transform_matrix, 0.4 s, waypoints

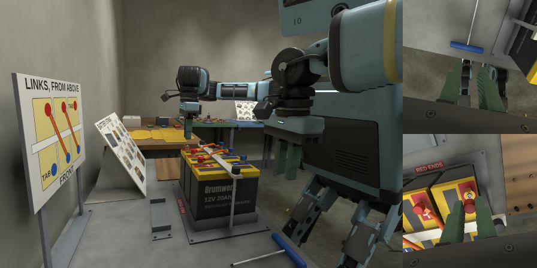R 490 -267 216, 0 -1 -100, -16 -99 1, 16. L 416 105 208, -5 0 -100, -16 -99 1, 22. Base. Camera 751 364 352, -44 -88 -19, -90 44 5
right matrix: 0.986 -0.164 -0.002 0.490 -0.164 -0.986 -0.006 -0.267 -0.001 0.006 -1.000 0.216; gripper: 0.016
left matrix: 0.986 -0.161 -0.049 0.416 -0.161 -0.987 -0.004 0.105 -0.048 0.012 -0.999 0.208; gripper: 0.022
base: 0.000 0.000 0.000

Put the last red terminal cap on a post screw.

right matrix: 0.987 -0.164 -0.002 0.490 -0.164 -0.986 -0.005 -0.267 -0.002 0.006 -1.000 0.206; gripper: 0.000
left matrix: 0.986 -0.161 -0.052 0.416 -0.161 -0.987 -0.004 0.106 -0.050 0.012 -0.999 0.208
